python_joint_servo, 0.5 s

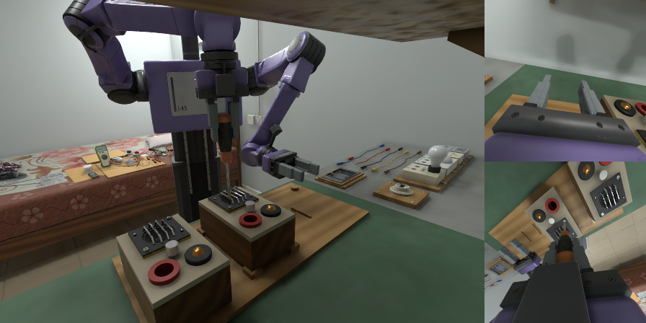R joints 124 7 58 69 -19 -96 81, 557 -21 1079, 0 1 -100, -5 -100 -1, 30. L joints 111 13 27 122 -113 -132 23, 525 203 948, 94 35 -6, 35 -94 0, 54. Torso joints 760. Camera 1036 -143 1184, -90 30 -32, 32 95 -4
right.servo_j([2.160, 0.127, 1.010, 1.210, -0.335, -1.683, 1.409])
right.gripper.move(0.030)
left.servo_j([1.936, 0.219, 0.470, 2.132, -1.972, -2.300, 0.407])
left.gripper.move(0.054)
torso.move(0.760)

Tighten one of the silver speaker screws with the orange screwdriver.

right.servo_j([1.983, 0.194, 1.283, 1.189, -0.518, -1.877, 0.376])
right.gripper.move(0.000)
left.servo_j([1.935, 0.219, 0.470, 2.132, -1.972, -2.302, 0.407])
